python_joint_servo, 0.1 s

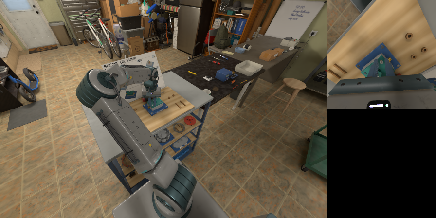R joints -19 49 -67 100 49 66 152, 524 -218 78, 0 0 -100, 58 81 0, 19. Torso joints 530. Base. Camera -12 101 644, 56 -43 -70, -61 -79 0
arm.servo_j([-0.338, 0.852, -1.177, 1.749, 0.861, 1.157, 2.655])
arm.gripper.move(0.019)
torso.move(0.530)
base.move(0.000, 0.000, 0.000)

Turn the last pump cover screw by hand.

arm.servo_j([-0.334, 0.846, -1.167, 1.749, 0.852, 1.151, 2.617])
arm.gripper.move(0.025)
